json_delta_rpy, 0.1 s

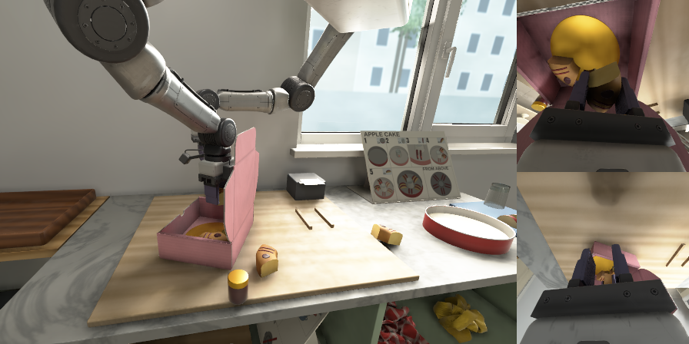R 406 79 193, 0 0 -100, -59 -81 0, 30. L 263 188 123, 0 0 -100, 6 -100 0, 42. Base. Camera -143 639 378, 51 -81 -29, -84 -54 3

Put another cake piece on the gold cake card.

{"left": {"position": {"x": 0.3, "y": -1.1, "z": -0.3}, "grip": 0.43}}
